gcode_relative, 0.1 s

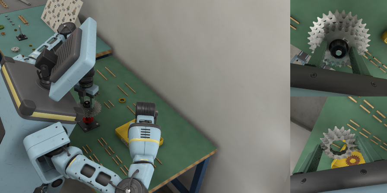R 390 -321 202, -1 0 -100, -78 63 1, 74. L 324 90 146, 0 1 -100, 53 -85 -1, 48. Base. Camera -87 -1011 1192, 43 63 -65, 86 -51 7

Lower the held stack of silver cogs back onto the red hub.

T1 G91 G1 X-1.9 Y7.2 Z-0.2 A0.0 B0.0 C0.0 S63.0
T2 G91 G1 X1.1 Y-0.1 Z9.5 A0.0 B0.0 C0.0 S56.2
